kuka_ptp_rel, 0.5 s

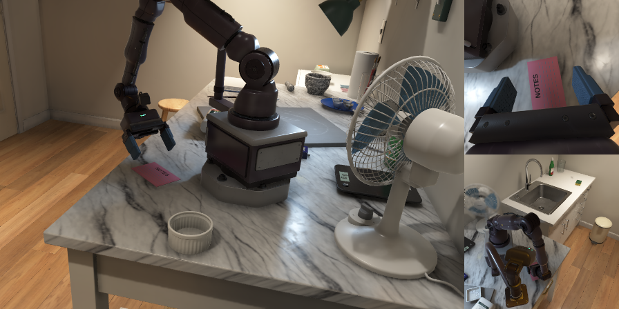R joints 53 53 -1 110 24 65 9, 197 -158 74, -11 76 -64, 99 13 -2, 94. Camera 597 734 493, -54 -74 -40, -82 56 9

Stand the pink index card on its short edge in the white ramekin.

PTP_REL {A1 0.40, A2 4.48, A3 0.51, A4 -2.25, A5 0.04, A6 -0.51, A7 -2.09}
